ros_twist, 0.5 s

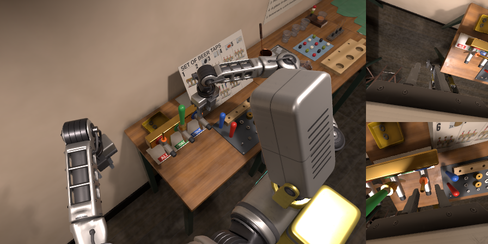R 471 -145 204, 1 0 -100, -6 -100 0, 40. L 460 315 353, 0 0 -100, 0 -100 0, 34. Base. Camera 60 348 1052, 42 -38 -82, -70 -72 -3

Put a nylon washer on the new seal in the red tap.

right_twist: {linear: {x: -0.110, y: -0.170, z: -0.060}, angular: {x: 0.00, y: 0.00, z: 0.00}}
right_gripper: {position: 0.040}
left_twist: {linear: {x: 0.000, y: 0.000, z: 0.000}, angular: {x: 0.00, y: 0.00, z: 0.00}}
left_gripper: {position: 0.034}
cmd_vel: {linear: {x: 0.000, y: 0.000}, angular: {z: 0.000}}
